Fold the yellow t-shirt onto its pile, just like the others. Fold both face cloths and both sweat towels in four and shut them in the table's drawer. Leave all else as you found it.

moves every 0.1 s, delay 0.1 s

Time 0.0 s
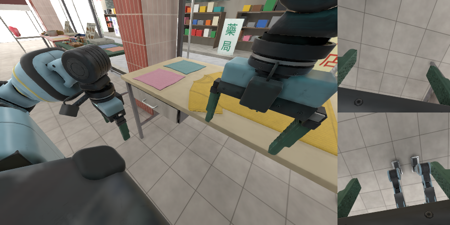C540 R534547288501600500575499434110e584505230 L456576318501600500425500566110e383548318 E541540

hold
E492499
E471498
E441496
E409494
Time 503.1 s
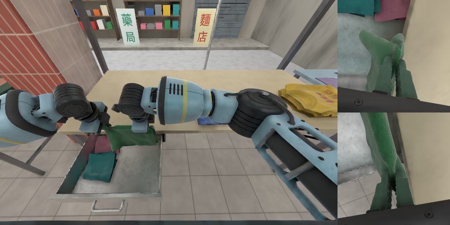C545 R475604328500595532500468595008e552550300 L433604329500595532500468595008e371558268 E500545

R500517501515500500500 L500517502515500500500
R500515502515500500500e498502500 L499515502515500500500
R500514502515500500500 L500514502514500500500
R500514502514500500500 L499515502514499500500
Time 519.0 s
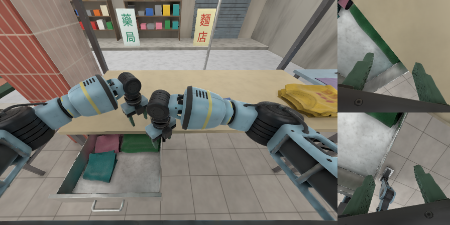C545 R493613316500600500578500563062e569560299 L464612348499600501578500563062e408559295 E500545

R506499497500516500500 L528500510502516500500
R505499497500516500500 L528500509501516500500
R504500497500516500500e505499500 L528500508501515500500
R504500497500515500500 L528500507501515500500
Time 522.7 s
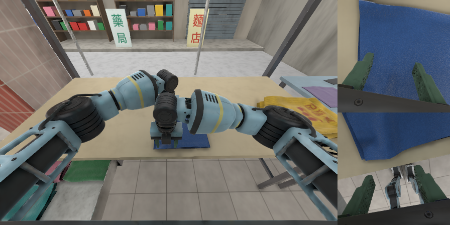C545 R497612311499600500600501499062e574563298 L498612356500600505600500499062e442556300 E500545

B517472500
B516474500
B514478500
B512481500
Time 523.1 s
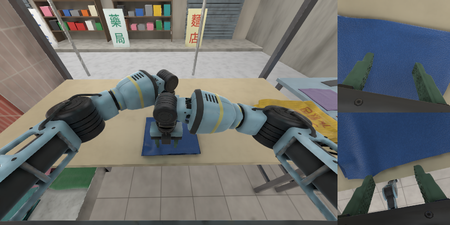C545 R497612311499600500600501499062e574563298 L498613356500600505600500499062e442556300 E500545

B509484500
B507488500
L500499499 B505492500
R499500500 B503496500
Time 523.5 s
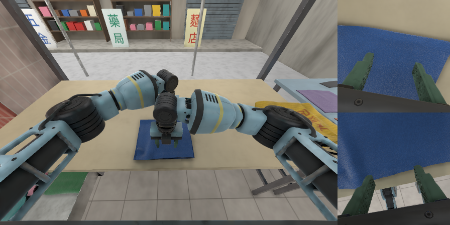C545 R497612311499600500600501499062e574563298 L498613356500600505600500499062e442556301 E500545

hold
hold
hold
hold
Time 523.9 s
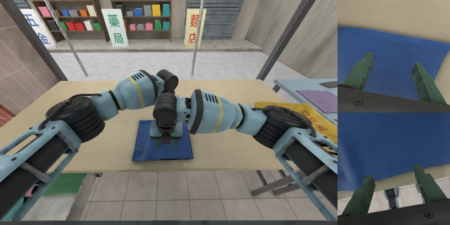C545 R497613311499600500600501499062e574563298 L498612356500600505600500499062e442556300 E500545

hold
R499507500 L498507500
R497514499500499500500 L495514500
R495523498 L492523500500499500500
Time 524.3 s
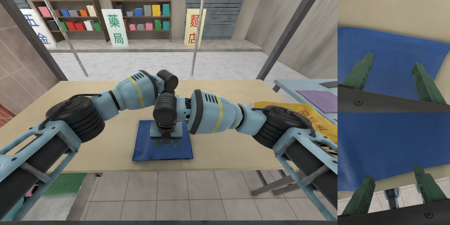C545 R497615311499600500600501499062e573564298 L498614356500600505600500499062e441558300 E500545

R495527499500499500500 L491527500500498500500
R496525498500499499500 L492524500
R497517499 L494517500
R498509499 L497509500
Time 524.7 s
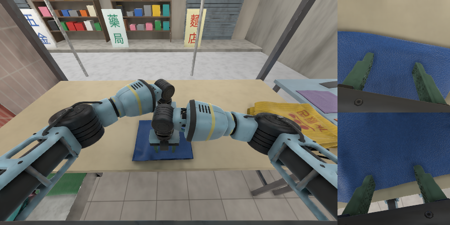C545 R495624310500600500600500501062e571569297 L495624356500600505600500501062e439562299 E500545

hold
hold
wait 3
L500499500
hold
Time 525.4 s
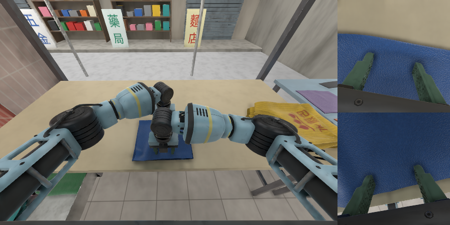C545 R494626310500600500600500501062e571570296 L494626356500600505600500501062e439564299 E500545

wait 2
R500501500 L499501500
R500502500 L500502500
R500503500 L500503500
R500503500 L500504500
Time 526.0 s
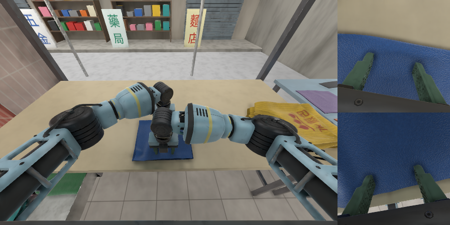C545 R495627310500600500600500501062e571570296 L494626356500600505600500501062e439564299 E500545

R500503500 L500504500
R500504500 L500503500
R500504500 L500503500
R500504500 L500504500
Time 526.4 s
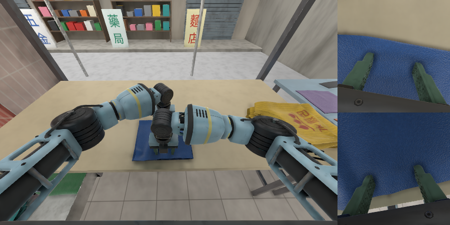C545 R494628310500600500600500501062e571571296 L494627356500600505600500501062e439564299 E500545

hold
hold
R500503500500500500490 L500502500500500500490
R500503500500500500490 L500503500500500500490
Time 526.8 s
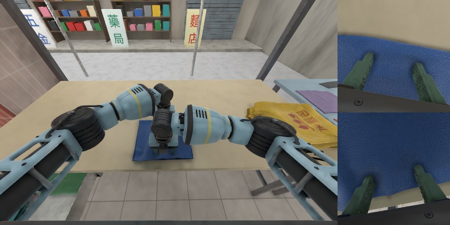C545 R494628310500600500600500501062e571571296 L494628356500600506600500501060e439565299 E500545

R500503500500500500490 L500503501499500500490
R501503500500500500490 L500503501499500500490
R501503500500500500490 L500503500500500500490
hold
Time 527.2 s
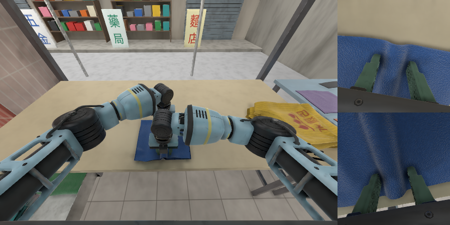C545 R494628311500600501600500501036e571571296 L494628356500600505600500501035e440565299 E500545

R500504500499500500497
hold
R500503500 L499504500
hold
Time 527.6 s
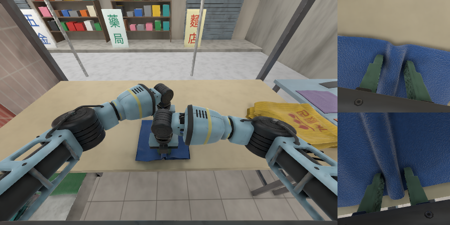C545 R494628311500600500600500501033e571571296 L494628356500600505600500501034e440565299 E500545

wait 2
R500503500500500500490 L499504500500499500490
R500503500500500500490 L499504500500499500490
R501504500500500500490 L499503500499500500490
R501504500500500500490 L500503500499500500490
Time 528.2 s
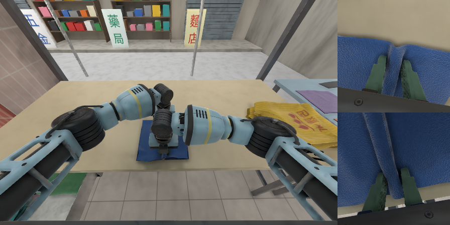C545 R494628311500600500600500501020e571571296 L494628356500600505600500501024e440565299 E500545

R501503500500500500490 L500504500500500500490
R501503500500500499492 L500504500500500500492
R501504500499500499493 L500503501500500500492
R501504500499500500494 L500503501500500500494
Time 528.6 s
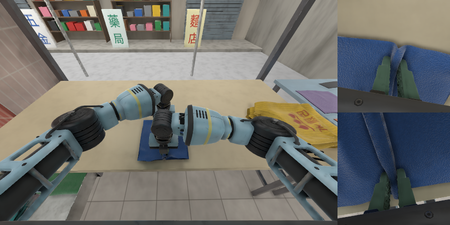C545 R494628311500600501600500501012e571571296 L494628356500600505600500501012e439565299 E500545

R501503500500500500494 L500504500500500500494
R501503500500500500494 L500504500500500500495
R501504500 L501503500500500500495
L501503500500500500495
hold
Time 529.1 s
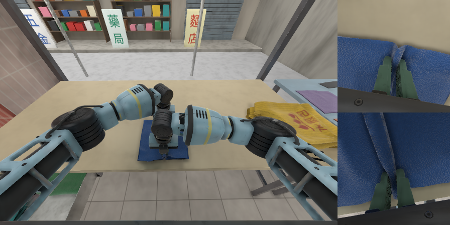C545 R494628311499600500600501501010e571571296 L494628356500600506600500502009e439565299 E500545

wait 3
R502498500 L500498500
R502491500 L500491500499501499500
R501482499 L500482500
R500475499500500499500 L500474500499501500500
